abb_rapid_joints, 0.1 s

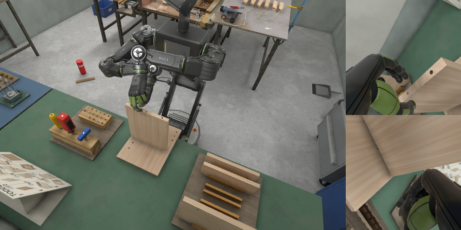R joints 70 24 -80 130 33 -114 63, 398 -73 943, 13 -36 -92, 95 31 1, 0, tips 21 44 80, 18 47 124, 6 43 75, -10 40 66, -22 39 60. L joints 111 8 -92 86 64 -103 67, 535 24 1124, 7 39 -92, -99 -4 -9, 42, tips 15 -18 124, 23 -75 125, 7 -75 125, -10 -41 65, -22 -40 58. Torso joints 408. Base. Camera 1028 366 1778, -60 -23 -77, -42 91 6
T_ROB_R: MoveAbsJ [70.0,23.8,-80.0,130.0,32.7,-114.4,62.8], vmax, fine, tool0;
T_ROB_R: g_MoveTo 0.0;
T_ROB_R: Set_thumb [21.0,43.8,80.3];
T_ROB_R: Set_index [17.6,47.3,124.4];
T_ROB_R: Set_middle [6.3,43.5,74.7];
T_ROB_R: Set_ring [-10.1,40.0,66.0];
T_ROB_R: Set_little [-22.1,38.6,59.9];
T_ROB_L: MoveAbsJ [110.9,7.6,-91.5,85.7,63.7,-103.3,67.1], vmax, fine, tool0;
T_ROB_L: g_MoveTo 41.8;
T_ROB_L: Set_thumb [14.9,-18.2,124.3];
T_ROB_L: Set_index [23.2,-75.0,125.2];
T_ROB_L: Set_middle [6.9,-75.1,124.8];
T_ROB_L: Set_ring [-9.9,-40.6,65.2];
T_ROB_L: Set_little [-22.0,-39.7,58.5];
Set_torso [408.4];
Set_base [0.0,0.0,0.0];

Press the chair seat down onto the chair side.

T_ROB_R: Set_index [17.6,47.4,124.6];
T_ROB_R: Set_middle [6.3,43.2,74.5];
T_ROB_R: Set_ring [-10.0,40.0,66.4];
T_ROB_R: Set_little [-22.3,38.7,59.7];
T_ROB_L: MoveAbsJ [110.9,7.6,-91.5,85.8,63.7,-103.3,67.2], vmax, fine, tool0;
T_ROB_L: g_MoveTo 41.4;
T_ROB_L: Set_thumb [14.2,-18.1,124.6];
T_ROB_L: Set_index [22.7,-75.8,125.2];
T_ROB_L: Set_middle [6.8,-75.2,124.8];
T_ROB_L: Set_ring [-9.9,-40.1,65.5];
T_ROB_L: Set_little [-21.8,-39.8,58.7];
Set_base [0.1,0.1,0.0];
